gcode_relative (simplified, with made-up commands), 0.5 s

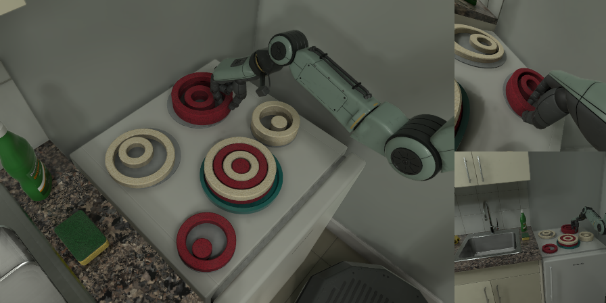R 742 -82 895, 6 1 -100, 98 17 6, 5, tips 20 39 149, 21 74 150, 8 52 89, -13 48 79. Base. Camera 358 485 1614, 32 -49 -81, -81 -59 3

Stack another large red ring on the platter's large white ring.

G91 G1 X-1.5 Y-0.1 Z27.7 A1.0 B-6.7 C-0.1 S0.0
M100 (thumb) 0.9 5.8 -1.2
M100 (index) 2.1 -5.9 -1.2
M100 (middle) 0.1 0.2 -5.2
M100 (ring) 0.0 0.1 -5.2
